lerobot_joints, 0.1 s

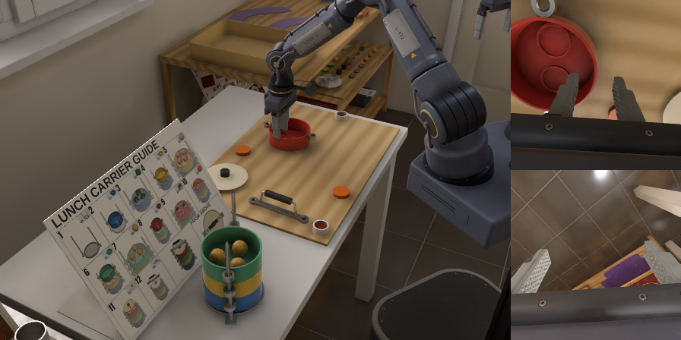R joints -12 9 -20 103 -18 67 0, 403 -306 278, 0 0 -100, 0 100 0, 110. L joints -11 54 -53 86 30 49 -10, 501 378 83, 0 0 -100, -55 84 0, 39. Torso joints 505. Base. Camera -680 1099 918, 72 -39 -58, -48 -88 -1
{"right_j1.pos": -12.1, "right_j2.pos": 9.3, "right_j3.pos": -19.6, "right_j4.pos": 102.6, "right_j5.pos": -18.2, "right_j6.pos": 67.2, "right_j7.pos": -0.3, "right_grip.pos": 100, "left_j1.pos": -11.3, "left_j2.pos": 53.6, "left_j3.pos": -53.2, "left_j4.pos": 86.4, "left_j5.pos": 29.8, "left_j6.pos": 49.0, "left_j7.pos": -9.6, "left_grip.pos": 36, "t1.pos": 505.1, "forward.pos": 0.0, "left.pos": 0.0, "turn_left.pos": 0.0}

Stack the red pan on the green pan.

{"right_j1.pos": -12.1, "right_j2.pos": 9.3, "right_j3.pos": -19.6, "right_j4.pos": 102.6, "right_j5.pos": -18.2, "right_j6.pos": 67.2, "right_j7.pos": -0.3, "right_grip.pos": 100, "left_j1.pos": -11.3, "left_j2.pos": 53.6, "left_j3.pos": -53.2, "left_j4.pos": 86.6, "left_j5.pos": 29.8, "left_j6.pos": 48.9, "left_j7.pos": -9.6, "left_grip.pos": 36, "t1.pos": 505.1, "forward.pos": 0.0, "left.pos": -0.1, "turn_left.pos": 0.0}
